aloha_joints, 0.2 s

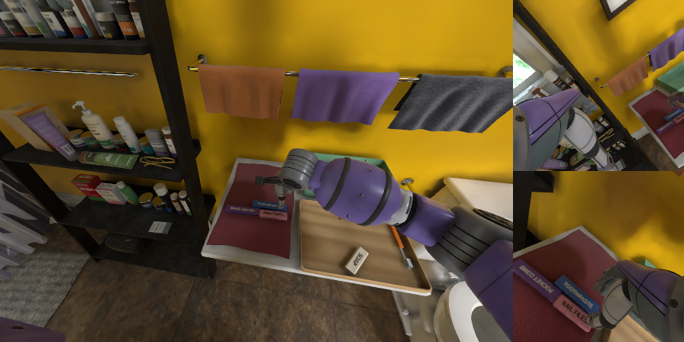R joints 89 25 -78 101 38 -82 66, 517 -10 74, -14 -2 -99, 98 12 -15, 42, tips 14 18 125, 24 75 126, 6 75 125, -10 40 66. L joints 34 118 38 105 114 -87 30, 390 321 539, 0 0 -100, -100 0 0, 96, tips 15 12 123, 21 -106 124, 4 -106 125, -13 -107 122. Torso joints 410. Base. Head 9 45. Camera 174 12 534, 70 11 -70, 16 -99 0
[0.590, 2.060, 0.663, 1.828, 1.989, -1.525, 0.530, 1.00, 0.015, 0.012, 0.123, 0.021, -0.106, 0.124, 0.004, -0.106, 0.125, -0.013, -0.107, 0.122, 1.549, 0.437, -1.353, 1.759, 0.666, -1.432, 1.150, 0.44, 0.014, 0.018, 0.125, 0.024, 0.075, 0.126, 0.006, 0.075, 0.125, -0.010, 0.040, 0.066, 0.410, 0.000, 0.000, 0.000, 0.161, 0.779]

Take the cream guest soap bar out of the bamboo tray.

[0.590, 2.061, 0.663, 1.828, 1.989, -1.525, 0.530, 1.00, 0.015, 0.012, 0.123, 0.021, -0.106, 0.124, 0.004, -0.106, 0.125, -0.013, -0.107, 0.122, 1.550, 0.466, -1.350, 1.795, 0.668, -1.431, 1.137, 0.44, 0.015, 0.018, 0.125, 0.024, 0.075, 0.126, 0.006, 0.076, 0.125, -0.010, 0.040, 0.066, 0.410, 0.000, 0.000, 0.000, 0.163, 0.779]
